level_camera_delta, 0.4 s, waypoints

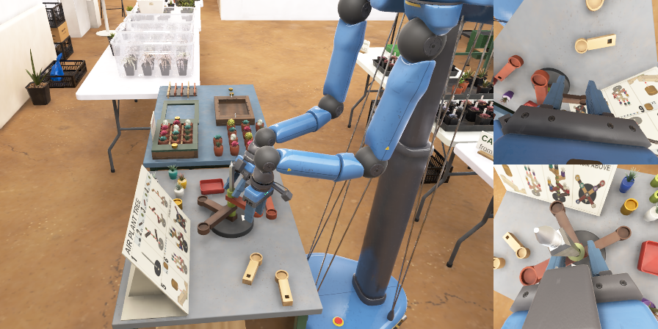R -34 834 1147, -52 78 -36, -57 0 82, 45. L 41 798 972, -13 99 11, -63 0 -78, 42. Base. Camera 989, 1 53 85, 100 -2 0

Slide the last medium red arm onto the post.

R521462534501504497500 L518511572496531496506 B500500500
